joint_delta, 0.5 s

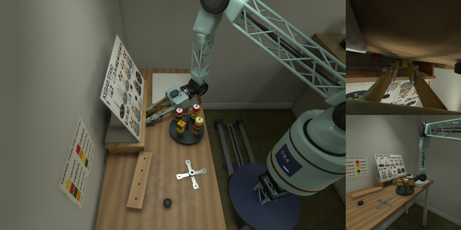R joints 51 66 117 113 78 -4, 741 -393 35, 93 28 -24, -29 96 -1, 32. Torso joints 158. Base. Camera 821 286 874, -20 -61 -77, -96 26 5

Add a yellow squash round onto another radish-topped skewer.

R555486526438502491468 B500500500
